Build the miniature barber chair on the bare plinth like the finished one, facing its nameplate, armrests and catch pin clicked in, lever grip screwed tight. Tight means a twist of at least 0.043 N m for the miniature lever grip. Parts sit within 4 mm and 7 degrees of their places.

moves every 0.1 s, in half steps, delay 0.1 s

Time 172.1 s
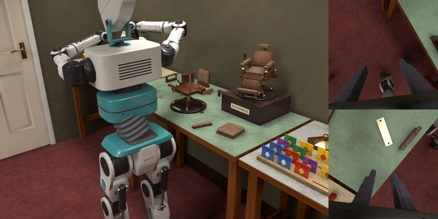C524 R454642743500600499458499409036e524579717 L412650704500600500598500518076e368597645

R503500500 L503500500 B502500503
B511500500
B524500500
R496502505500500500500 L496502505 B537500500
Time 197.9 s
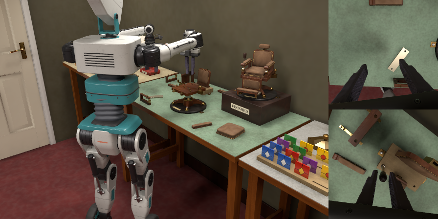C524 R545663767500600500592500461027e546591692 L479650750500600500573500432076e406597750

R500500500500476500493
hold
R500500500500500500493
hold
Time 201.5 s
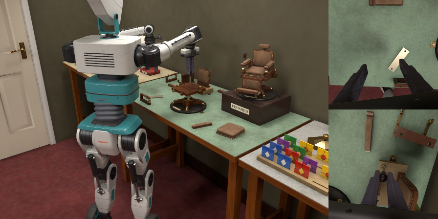C524 R545663767500600500586500551017e544583693 L479650750500600500573500432076e406597750

R500500500500524500500
hold
hold
hold
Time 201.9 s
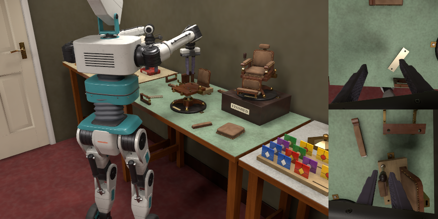C524 R545663767500600500594500533027e543582693 L479650750500600500573500432076e406597750

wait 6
R498502499500452500500
R498500499500402500500
R500500500500384500500
R500500500500384500500
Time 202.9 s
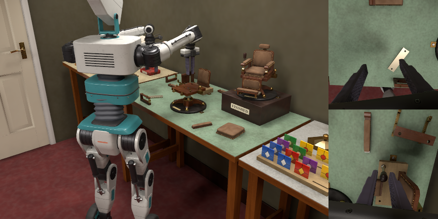C524 R545663767500600500577500564027e544583692 L479650750500600500573500432076e406597750

R502500501500384500500
R500500500500384500500
R501502498500384500500
R500500500500382500500e501502498
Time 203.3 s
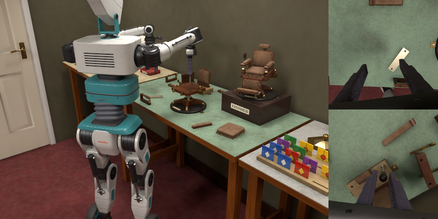C524 R545663767500600500500500600027e545585692 L479650750500600500573500432076e406597750

R500500500500382500500
R499500502500384500500
R500500500500384500500
R500500500502384501500
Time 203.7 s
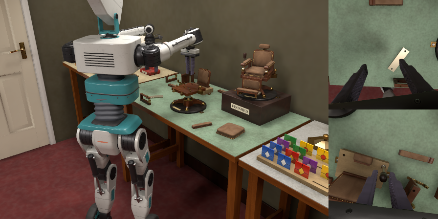C524 R545663767500600499422500563027e545586692 L479650750500600500573500432076e406597750

R500500500502384501500
R500500500500382500500
R500500500500382500500
R500500500500384500500e499498502
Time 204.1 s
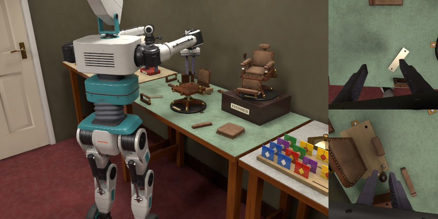C524 R545663767500600500402500480027e546588692 L479650750500600500573500432076e406597750

R501500498500384500500
R500500500500384500500
R500500500500384500500
R502500501500384500500
